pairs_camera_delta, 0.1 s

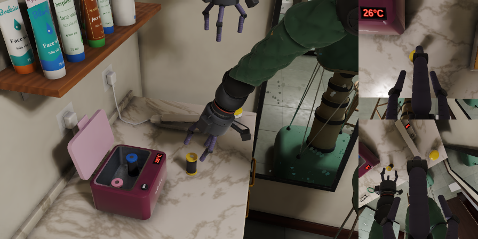R 125 -250 906, 0 82 57, 26 -55 79, 102. L 58 81 897, -36 71 61, -22 -70 68, 65. Camera 677, 0 -82 -57

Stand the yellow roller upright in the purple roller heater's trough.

R: position x=+0 y=+0 z=+0 rotation rx=+0.1 ry=+0.0 rz=+0.0 | L: position x=-13 y=+17 z=+11
